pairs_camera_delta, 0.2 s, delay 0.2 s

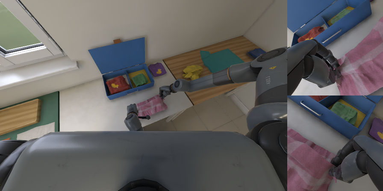R 146 15 774, -10 72 68, -49 -64 60, 0, tips 16 40 124, 24 49 125, 6 47 125, -13 48 121. L -59 124 726, 9 40 91, 32 86 -41, 0, tips 18 -44 121, 25 -58 123, 6 -52 126, -13 -50 121. Base. Head 0 63. Camera 780, 0 -45 -89

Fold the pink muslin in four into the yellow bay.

R: position x=+4 y=+3 z=-13 rotation rx=+2.7 ry=-1.6 rz=+1.9 thumb thumb_x=+5 thumb_y=+31 thumb_z=-15 index index_x=-2 index_y=-20 index_z=-10 middle middle_x=+0 middle_y=-8 middle_z=-5 ring ring_x=-1 ring_y=+1 ring_z=+0 | L: position x=+3 y=+1 z=-12 rotation rx=-1.2 ry=+0.0 rz=+0.0 thumb thumb_x=+2 thumb_y=-23 thumb_z=-12 index index_x=-1 index_y=+12 index_z=-4 middle middle_x=+0 middle_y=+13 middle_z=-7 ring ring_x=+0 ring_y=+0 ring_z=+0 | base forward=+0 left=+0 turn_left=+0.0
